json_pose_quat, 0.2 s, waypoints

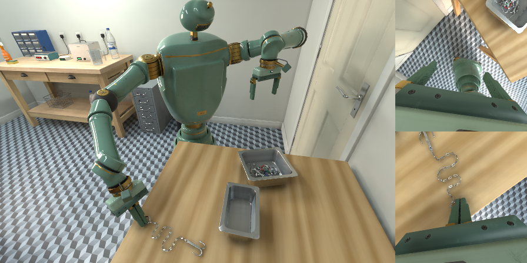R 674 -435 15, 41 21 -89, 46 -89 1, 2. L 434 189 227, 0 0 -100, 0 -100 0, 110. Camera 1069 -379 585, -77 29 -56, 39 92 -5
{"right": {"position": [0.674, -0.435, 0.015], "rotation": [0.053, -0.944, -0.232, -0.231], "gripper": 0.002}, "left": {"position": [0.434, 0.189, 0.227], "rotation": [0.000, 1.000, 0.000, 0.000], "gripper": 0.110}}

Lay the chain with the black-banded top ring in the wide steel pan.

{"right": {"position": [0.675, -0.434, 0.033], "rotation": [0.054, -0.944, -0.232, -0.230], "gripper": 0.000}}
